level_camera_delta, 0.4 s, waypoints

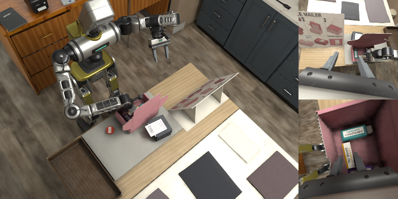R 33 1488 786, 26 94 22, 64 0 -77, 34. L 174 1151 942, 24 82 -52, -91 0 -42, 60. Base. Camera 1546, 8 86 50, 100 -9 0

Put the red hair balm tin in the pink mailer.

R485424482503503497503 L500500500 B500500500
